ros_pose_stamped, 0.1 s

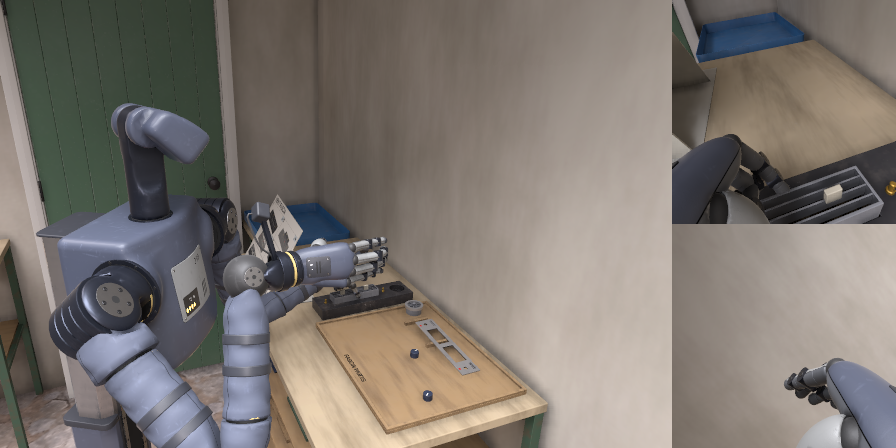R 432 17 508, 21 97 -14, 97 -19 11, 96, tips 15 -12 123, 21 106 124, 4 106 125, -13 107 122, -28 104 102. L 349 688 58, 41 27 -87, 54 -84 -1, 24, tips 15 -19 124, 15 -71 125, 7 -45 63, -10 -43 55, -22 -42 50. Base. Camera 555 -852 871, -16 92 -35, 98 17 0
right_pose: {position: {x: 0.4319, y: 0.0169, z: 0.5084}, orientation: {x: -0.558, y: -0.508, z: -0.533, w: 0.383}}
right_gripper: {position: 0.0960}
right_thumb: {thumb_x: 0.0149, thumb_y: -0.0120, thumb_z: 0.1231}
right_index: {index_x: 0.0211, index_y: 0.1056, index_z: 0.1242}
right_middle: {middle_x: 0.0039, middle_y: 0.1063, middle_z: 0.1253}
right_ring: {ring_x: -0.0125, ring_y: 0.1067, ring_z: 0.1216}
right_little: {little_x: -0.0281, little_y: 0.1044, little_z: 0.1022}
left_pose: {position: {x: 0.3485, y: 0.6884, z: 0.0578}, orientation: {x: -0.928, y: -0.270, z: -0.243, w: 0.077}}
left_gripper: {position: 0.0239}
left_thumb: {thumb_x: 0.0152, thumb_y: -0.0192, thumb_z: 0.1242}
left_index: {index_x: 0.0150, index_y: -0.0715, index_z: 0.1254}
left_middle: {middle_x: 0.0067, middle_y: -0.0448, middle_z: 0.0628}
left_ring: {ring_x: -0.0101, ring_y: -0.0427, ring_z: 0.0554}
left_little: {little_x: -0.0221, little_y: -0.0424, little_z: 0.0503}
base: {forward: 0.0000, left: 0.0000, turn_left: 0.000}

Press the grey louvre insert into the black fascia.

right_pose: {position: {x: 0.4320, y: 0.0169, z: 0.5083}, orientation: {x: -0.558, y: -0.507, z: -0.533, w: 0.383}}
left_pose: {position: {x: 0.3480, y: 0.6889, z: 0.0526}, orientation: {x: -0.928, y: -0.273, z: -0.246, w: 0.069}}
left_gripper: {position: 0.0091}
left_thumb: {thumb_x: 0.0167, thumb_y: -0.0329, thumb_z: 0.1223}
left_index: {index_x: 0.0166, index_y: -0.0581, index_z: 0.1224}
left_middle: {middle_x: 0.0067, middle_y: -0.0448, middle_z: 0.0627}
left_ring: {ring_x: -0.0102, ring_y: -0.0429, ring_z: 0.0553}
left_little: {little_x: -0.0218, little_y: -0.0424, little_z: 0.0502}
base: {forward: 0.0002, left: 0.0000, turn_left: 0.000}
